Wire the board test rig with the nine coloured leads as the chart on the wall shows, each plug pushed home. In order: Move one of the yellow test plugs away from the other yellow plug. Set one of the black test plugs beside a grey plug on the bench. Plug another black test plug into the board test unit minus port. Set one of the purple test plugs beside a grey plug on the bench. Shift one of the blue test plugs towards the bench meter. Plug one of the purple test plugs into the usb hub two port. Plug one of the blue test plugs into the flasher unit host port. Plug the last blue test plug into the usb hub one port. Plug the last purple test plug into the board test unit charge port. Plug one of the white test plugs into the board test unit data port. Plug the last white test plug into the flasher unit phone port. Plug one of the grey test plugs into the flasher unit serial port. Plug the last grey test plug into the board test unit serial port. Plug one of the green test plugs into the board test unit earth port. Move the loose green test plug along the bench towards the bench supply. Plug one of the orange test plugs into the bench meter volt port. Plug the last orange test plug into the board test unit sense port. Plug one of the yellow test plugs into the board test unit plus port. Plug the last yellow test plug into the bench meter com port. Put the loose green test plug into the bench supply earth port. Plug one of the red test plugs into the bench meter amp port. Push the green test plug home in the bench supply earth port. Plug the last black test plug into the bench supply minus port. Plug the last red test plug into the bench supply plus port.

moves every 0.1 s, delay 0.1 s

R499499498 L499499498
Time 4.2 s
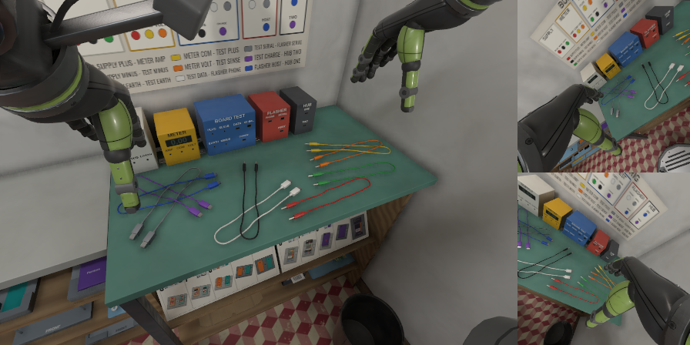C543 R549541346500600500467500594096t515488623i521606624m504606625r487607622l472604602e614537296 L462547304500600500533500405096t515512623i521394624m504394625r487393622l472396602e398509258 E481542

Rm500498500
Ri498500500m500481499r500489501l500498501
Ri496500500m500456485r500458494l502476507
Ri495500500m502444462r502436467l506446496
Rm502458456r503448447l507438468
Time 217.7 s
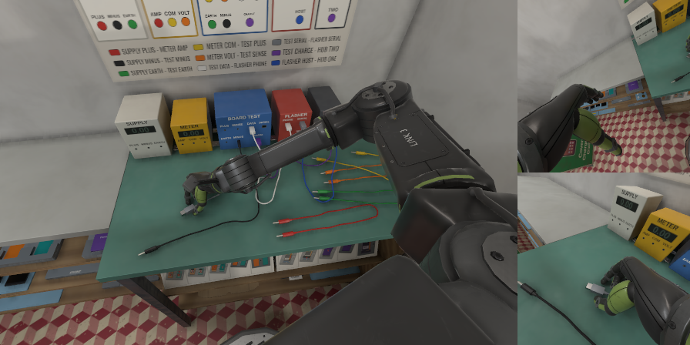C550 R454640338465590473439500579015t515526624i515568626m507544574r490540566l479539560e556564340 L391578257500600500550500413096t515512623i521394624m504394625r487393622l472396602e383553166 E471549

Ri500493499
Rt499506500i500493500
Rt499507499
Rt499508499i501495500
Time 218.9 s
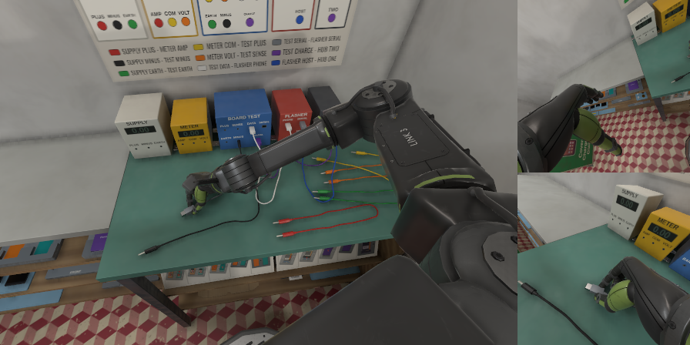C550 R455640338465590473440501580003t516531625i516555625m507544570r490540562l479540556e556564339 L391578257500600500550500413096t515512623i521394624m504394625r487393622l472396602e383553166 E471550

R521466512498517495500t502530488i505473487m500500497r500500497l500500498e512473501
R524466514496520491500t502522492i504480491m500500497l500500498e505469501
R522473515492520487500t503526490i504477489m500500497r500501497l500500498
R521480515490520487500t504530488i505473486m500500497l500501498
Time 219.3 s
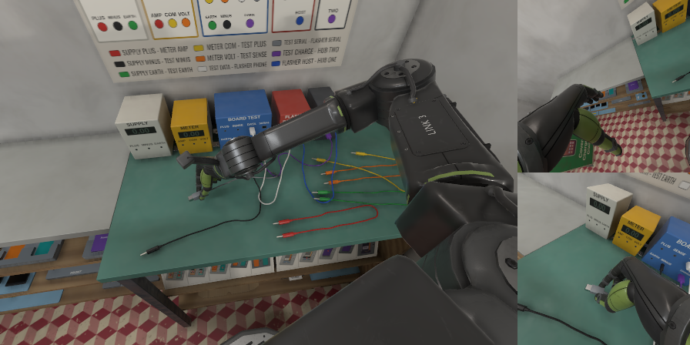C550 R462628343469592477462510592004t515531624i516556626m507544567r491540559l479540553e559556340 L391579257500600500550500413096t515512623i521394624m504394625r487393622l472396602e383553165 E471549

R520484514490521488500t505533486i507469483m500500497
R520486514489522489500t505535484i506465480r499501499
R521487514489523491500t506539481i507463477m500501498r499501499l500501499
R522488515491523494500
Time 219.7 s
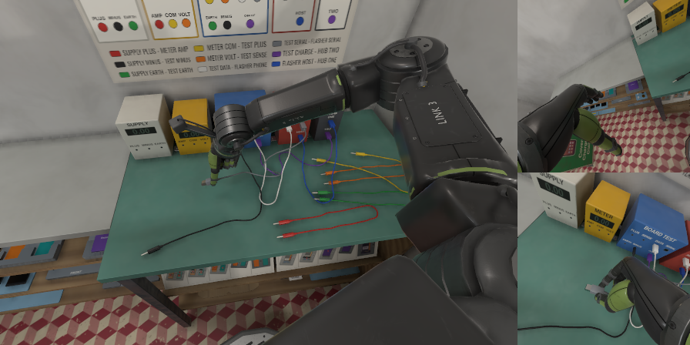C550 R472622350476593471496529596003t515532624i516556626m507544563r490541557l479541552e559547340 L391579257500600500550500413096t515512623i521394624m504394625r487393622l472396602e384553165 E471549

R523489515492524496500t506536483i507466480r500501499l500501499
R524490515495525498500t505533486i506469483
R524489514498526499500t504525491i504476489m500500499r500501499l500501499e509492497
R522490513501525500500t504519494i503481492r500501499
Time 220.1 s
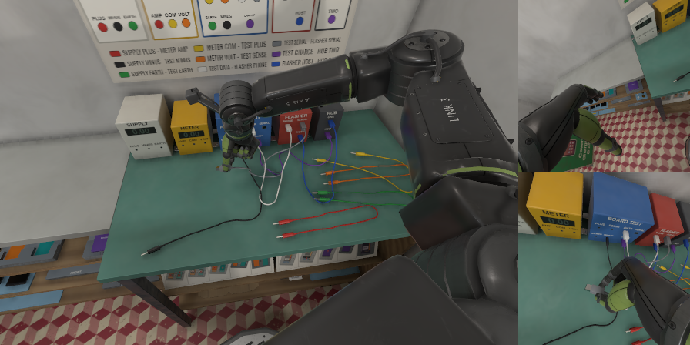C550 R481617357469591472533537587004t515532624i516556626m507545562r490542556l478542551e561544339 L391579257500600500550500413096t515512623i521394624m504394625r487393622l472396602e384553165 E471549

R521491513505525500500
R521493513507525499500
R520496513509524498500
R519498514511523497500
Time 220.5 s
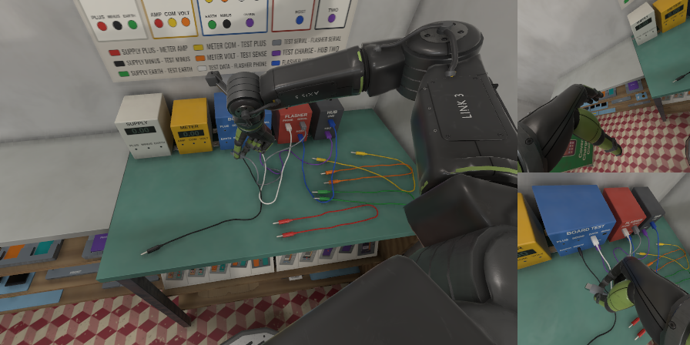C550 R490614364463593493564531570005t516531625i516556626m507545562r490543555l478542550e565541338 L391579257500600500550500413096t515512623i521394624m504394625r487393622l472396602e383553165 E471550

R518500515512523496500
R518502516512523495500
R518503517512522494500
R518505519511522493500
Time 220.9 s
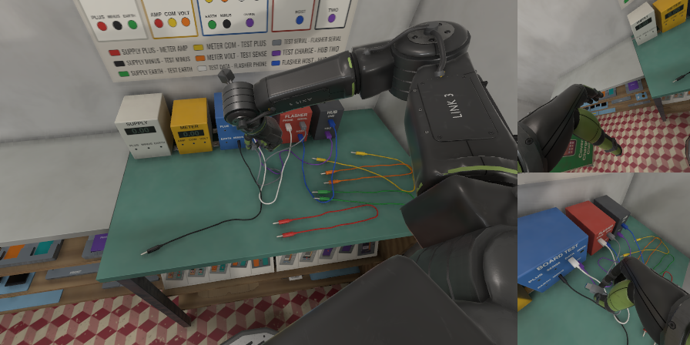C550 R498614372471593522587515548005t517531625i516556626m507545562r490543555l478542550e562542339 L391579257500600500550500413096t515512623i521394624m504394625r487393622l472396602e383553165 E471550

R518507521510522493500e476505504
R515510524508519494500
R511512525505514495500
R506512519503508497500
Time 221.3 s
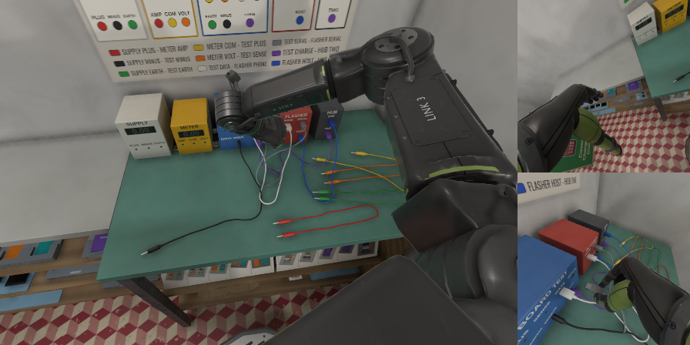C550 R505618383490591540598502521005t517531625i516556626m507545562r490543555l478542550e553544340 L391579257500600500550500413096t515512623i521394624m504394625r487393622l472396602e384553165 E471549

R501508512t502524491i504478490m500500501l500499501
R500503505t502523492i504479491
R501500500t502520493i503482492
hold
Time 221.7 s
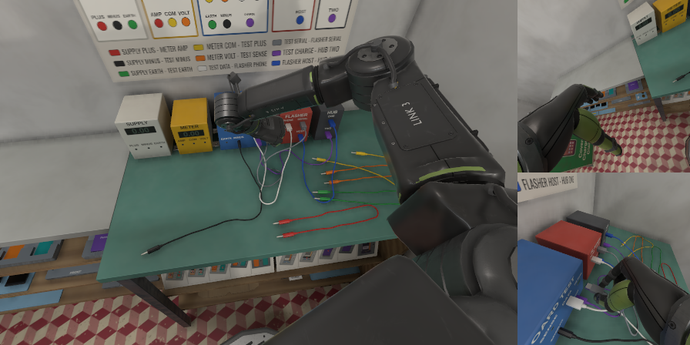C550 R506621388494590542599500516005t517531625i516556626m507545562r490543555l478542551e548548340 L391579257500600500550500413096t515512623i521394624m504394625r487393622l472396602e384553165 E471549

hold
R502499503500498499500
R503498507500496498500
R502498507500497498500
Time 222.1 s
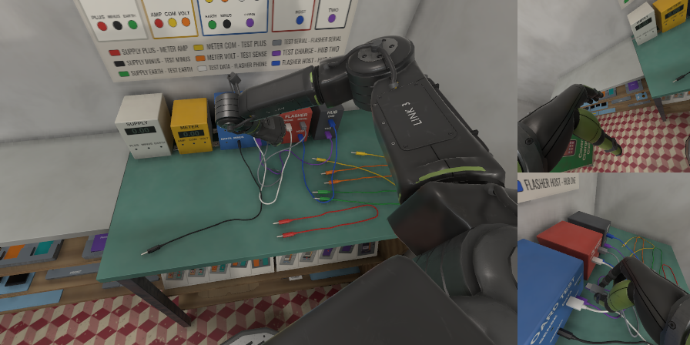C550 R506621389494590542598498518004t517531624i516556626m507545563r490543555l478541551e549548340 L391579257500600500550500413096t515512623i521394624m504394625r487393622l472396602e384553165 E471550

R500498506
R500499503
hold
hold
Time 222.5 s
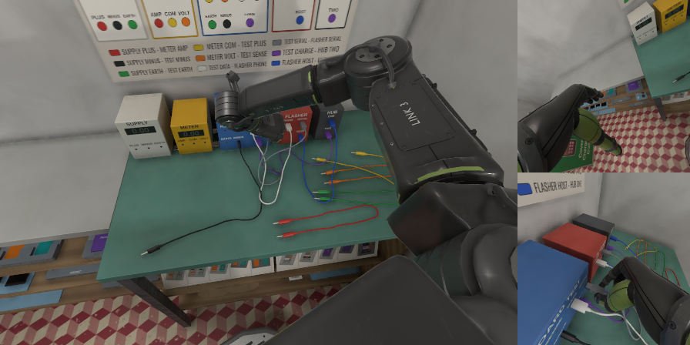C550 R506621391494591542598497520004t517531624i516557626m507545563r490543555l478541551e548548340 L391579257500600500550500413096t515512623i521394624m504394625r487393622l472396602e384553165 E471549

hold
hold
hold
R502499500
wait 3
R500499500
R500499501500499500500
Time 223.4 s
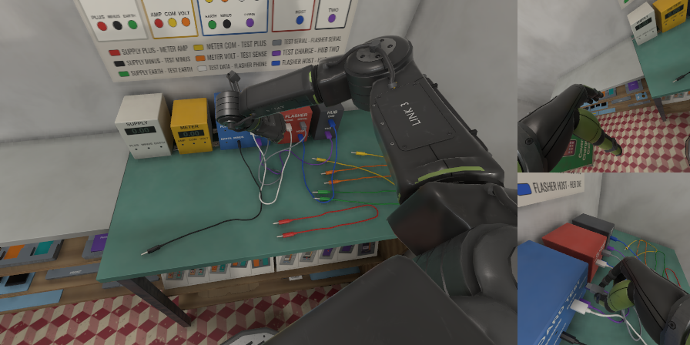C550 R506621391494590542598497520004t517531624i516557626m507545563r490543555l478541551e548548340 L391579257500600500550500413096t515512623i521394624m504394625r487393622l472396602e384553165 E471549

R500499503
R500499505
R499499505
R499499504
